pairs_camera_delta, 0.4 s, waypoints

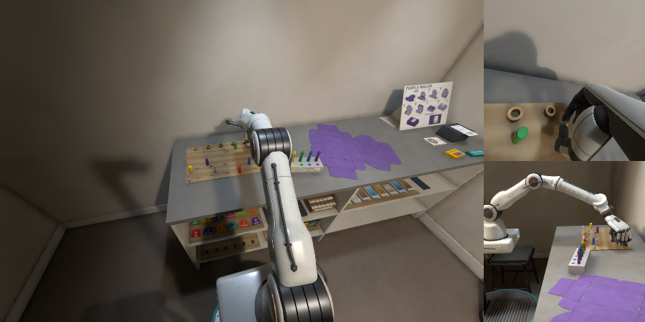R 58 -107 1124, 0 72 69, 44 -62 65, 0, tips 25 50 154, 26 79 156, 9 62 99, -14 57 89, -30 56 80. Base. Camera 1519, 0 -72 -69

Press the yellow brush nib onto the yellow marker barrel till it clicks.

position x=+0 y=-33 z=-32 rotation rx=+0.0 ry=+0.3 rz=-0.4 thumb thumb_x=+1 thumb_y=+4 thumb_z=-1 index index_x=+1 index_y=-6 index_z=-2 middle middle_x=+0 middle_y=+0 middle_z=-6 ring ring_x=+0 ring_y=+1 ring_z=-5 little little_x=+0 little_y=+1 little_z=-4 | base forward=+0 left=+0 turn_left=+0.0
